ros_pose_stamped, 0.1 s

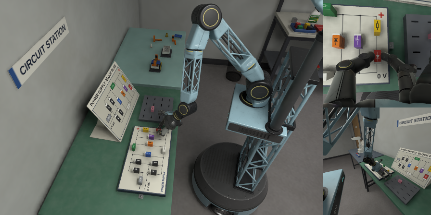R 550 277 40, 55 6 -83, 19 -98 5, 11, tips 0 -17 175, 30 126 155, 0 17 178, -30 103 173. Camera 243 1141 1127, 23 -68 -70, -94 -35 2
pose: {position: {x: 0.5497, y: 0.2766, z: 0.0402}, orientation: {x: -0.952, y: -0.098, z: -0.289, w: 0.002}}
gripper: {position: 0.0106}
thumb: {thumb_x: 0.0000, thumb_y: -0.0170, thumb_z: 0.1751}
index: {index_x: 0.0303, index_y: 0.1258, index_z: 0.1553}
middle: {middle_x: 0.0000, middle_y: 0.0169, middle_z: 0.1780}
ring: {ring_x: -0.0303, ring_y: 0.1034, ring_z: 0.1731}

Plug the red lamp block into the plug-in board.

pose: {position: {x: 0.5495, y: 0.2766, z: 0.0306}, orientation: {x: -0.953, y: -0.098, z: -0.288, w: 0.002}}
gripper: {position: 0.0002}
thumb: {thumb_x: 0.0000, thumb_y: 0.0119, thumb_z: 0.1593}
index: {index_x: 0.0303, index_y: 0.1259, index_z: 0.1552}
middle: {middle_x: 0.0000, middle_y: -0.0296, middle_z: 0.1486}
ring: {ring_x: -0.0303, ring_y: 0.1094, ring_z: 0.1687}
